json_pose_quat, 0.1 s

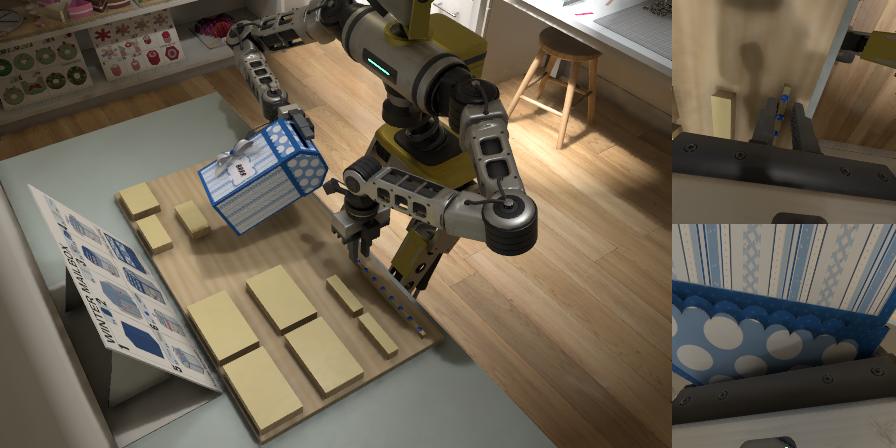R 309 32 196, 18 98 0, -1 0 -100, 105. L 298 211 57, 0 1 -100, -100 2 0, 19. Base. Camera 854 924 1018, -41 -59 -70, -83 56 2
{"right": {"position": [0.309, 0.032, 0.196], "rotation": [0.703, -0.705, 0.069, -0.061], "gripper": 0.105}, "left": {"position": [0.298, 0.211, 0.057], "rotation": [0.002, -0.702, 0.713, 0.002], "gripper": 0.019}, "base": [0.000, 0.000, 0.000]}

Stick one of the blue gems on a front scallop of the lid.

{"right": {"position": [0.300, 0.032, 0.156], "rotation": [0.691, -0.707, -0.018, -0.150], "gripper": 0.070}}
